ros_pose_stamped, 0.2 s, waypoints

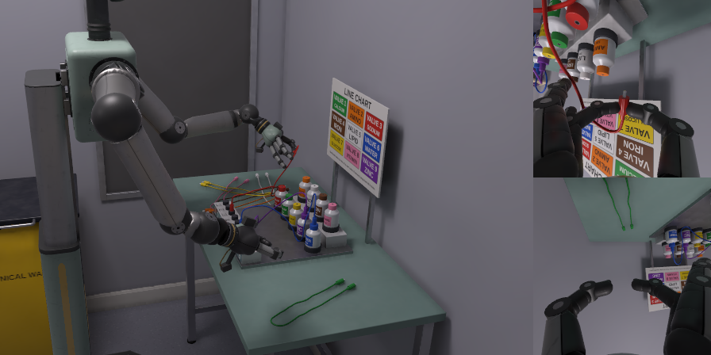R 422 -505 228, 86 20 -47, -23 97 -1, 24, tips 0 -22 129, 23 99 132, 0 20 131, -23 102 129. L 742 168 214, 61 -57 -56, 69 73 0, 6, tips 0 14 129, 23 -78 145, 0 -10 131, -23 -77 145. Base. Camera -59 -1771 993, 31 87 -39, 95 -32 3
right_pose: {position: {x: 0.4218, y: -0.5048, z: 0.2277}, orientation: {x: -0.103, y: 0.852, z: 0.057, w: 0.511}}
right_gripper: {position: 0.0239}
right_thumb: {thumb_x: 0.0000, thumb_y: -0.0216, thumb_z: 0.1287}
right_index: {index_x: 0.0230, index_y: 0.0992, index_z: 0.1322}
right_middle: {middle_x: 0.0000, middle_y: 0.0200, middle_z: 0.1309}
right_ring: {ring_x: -0.0230, ring_y: 0.1024, ring_z: 0.1293}
left_pose: {position: {x: 0.7424, y: 0.1683, z: 0.2136}, orientation: {x: 0.327, y: 0.819, z: -0.172, w: 0.438}}
left_gripper: {position: 0.0063}
left_thumb: {thumb_x: 0.0000, thumb_y: 0.0143, thumb_z: 0.1285}
left_index: {index_x: 0.0230, index_y: -0.0778, index_z: 0.1449}
left_middle: {middle_x: 0.0000, middle_y: -0.0097, middle_z: 0.1306}
left_ring: {ring_x: -0.0230, ring_y: -0.0771, ring_z: 0.1449}
base: {forward: 0.0000, left: 0.0000, turn_left: 0.000}

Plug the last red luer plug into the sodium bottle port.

right_pose: {position: {x: 0.4224, y: -0.5049, z: 0.2275}, orientation: {x: -0.103, y: 0.852, z: 0.057, w: 0.511}}
right_gripper: {position: 0.0238}
right_thumb: {thumb_x: 0.0000, thumb_y: -0.0214, thumb_z: 0.1287}
right_index: {index_x: 0.0230, index_y: 0.1033, index_z: 0.1282}
right_middle: {middle_x: 0.0000, middle_y: 0.0201, middle_z: 0.1308}
right_ring: {ring_x: -0.0230, ring_y: 0.1015, ring_z: 0.1296}
left_pose: {position: {x: 0.7506, y: 0.1644, z: 0.2048}, orientation: {x: 0.303, y: 0.815, z: -0.170, w: 0.464}}
left_gripper: {position: 0.0000}
left_thumb: {thumb_x: 0.0000, thumb_y: -0.0023, thumb_z: 0.1181}
left_index: {index_x: 0.0230, index_y: -0.0770, index_z: 0.1450}
left_middle: {middle_x: 0.0000, middle_y: 0.0158, middle_z: 0.1117}
left_ring: {ring_x: -0.0230, ring_y: -0.0765, ring_z: 0.1450}
base: {forward: -0.0001, left: -0.0001, turn_left: 0.000}
